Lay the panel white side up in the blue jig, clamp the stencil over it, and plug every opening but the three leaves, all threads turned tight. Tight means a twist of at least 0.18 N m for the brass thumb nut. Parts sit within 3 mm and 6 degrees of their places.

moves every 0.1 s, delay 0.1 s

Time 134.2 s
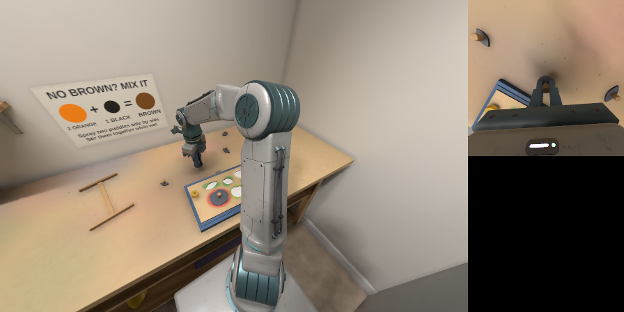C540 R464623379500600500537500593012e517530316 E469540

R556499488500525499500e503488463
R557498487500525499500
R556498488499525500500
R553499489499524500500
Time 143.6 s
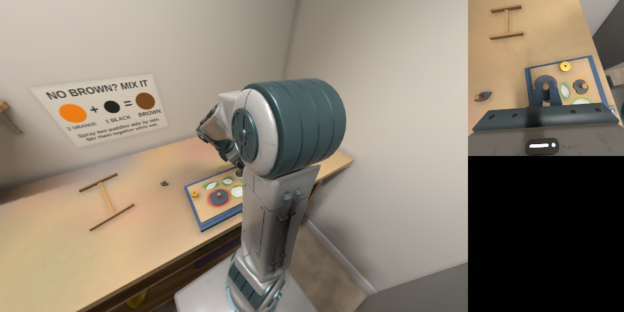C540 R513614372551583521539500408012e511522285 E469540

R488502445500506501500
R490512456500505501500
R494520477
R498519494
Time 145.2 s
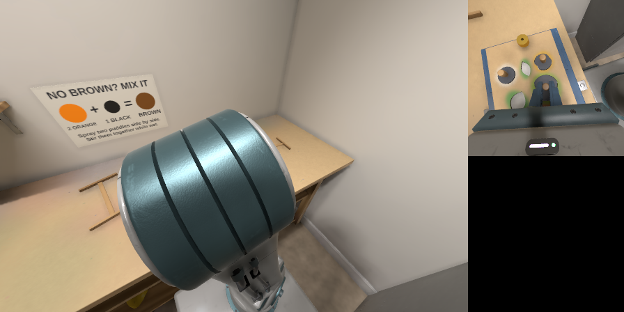C540 R507625345553583515529499404012e498524269 E469540

hold
hold
hold
hold
R500489501
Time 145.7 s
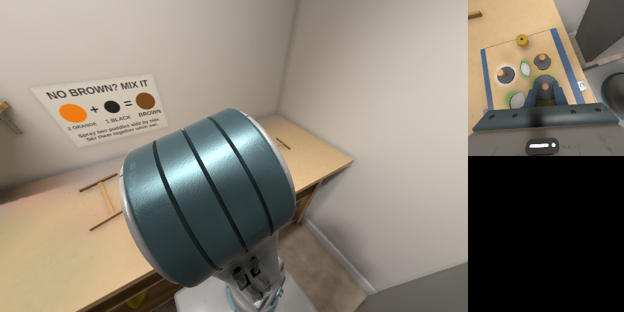C540 R507625345554583515528499404026e498524269 E469540

R498475501499500502516
R488459501497500510500e496505470
R478451503495500519532e503504475
R469451504492500527500e511500488
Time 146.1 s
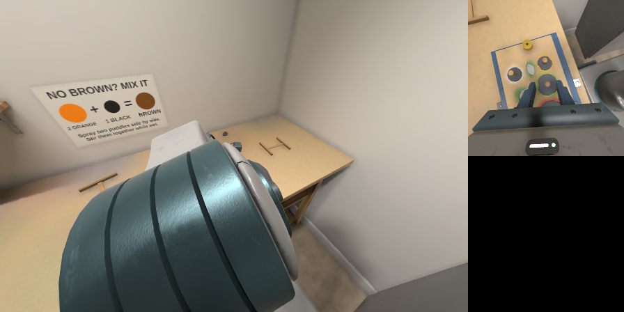C540 R504612346545588513528499404056e496525261 E469540

R464456504491500532500
R468465504492500528500
R477475502494500520500
R488487502496500511500
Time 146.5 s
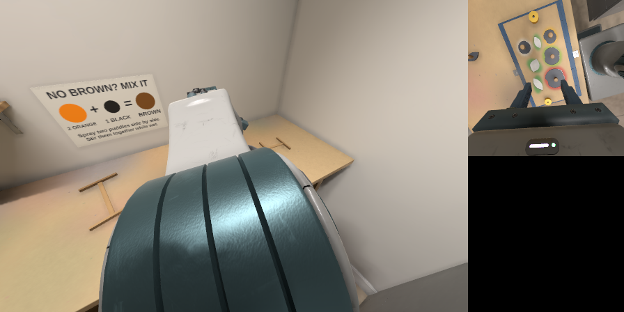C540 R491595347507600502529500404060e502524259 E469540

R496496501
R499500500
hold
hold
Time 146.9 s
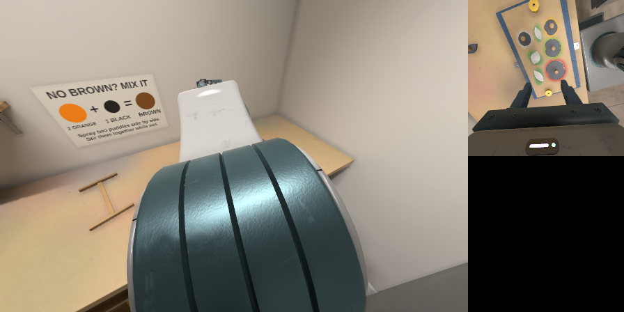C540 R489593348500600499529499404060e503524261 E469540

hold
hold
hold
hold
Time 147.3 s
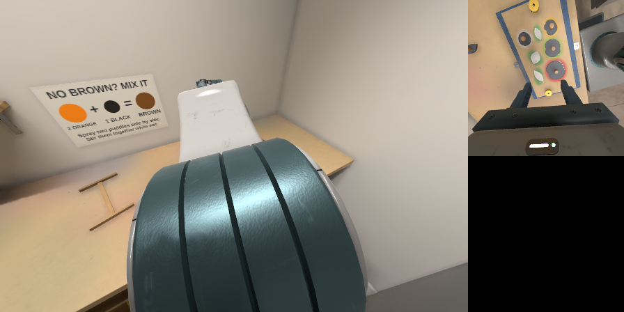C540 R489593348500600499529499404060e503524261 E469540

hold
hold
hold
hold
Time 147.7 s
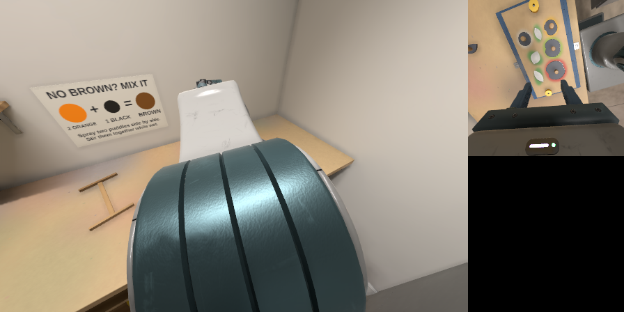C540 R489593348500600499529499404060e503524261 E469540

done
